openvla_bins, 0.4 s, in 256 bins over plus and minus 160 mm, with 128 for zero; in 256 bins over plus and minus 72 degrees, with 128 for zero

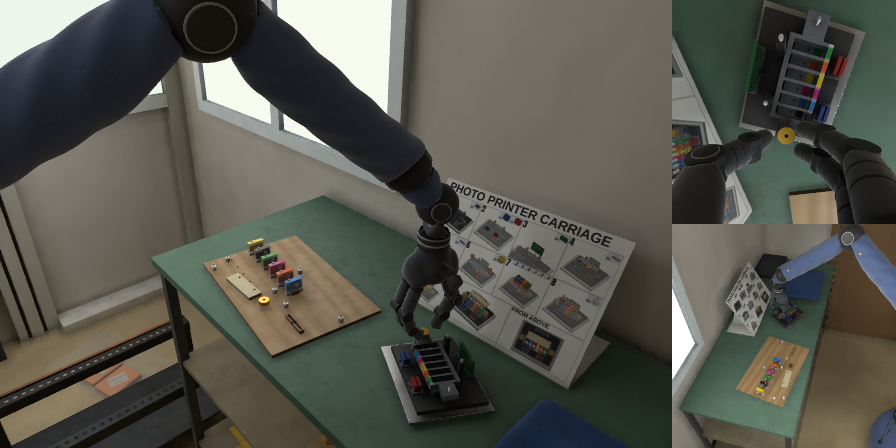R 180 198 1017, 0 89 46, -93 17 -32, 27, tips 0 -25 177, 15 24 178, -15 24 178. Base. Camera 736, -1 -88 -47

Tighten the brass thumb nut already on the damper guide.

126 136 133 127 56 91 45 128 128 128 128 128 128 128 128 128 128 128 128
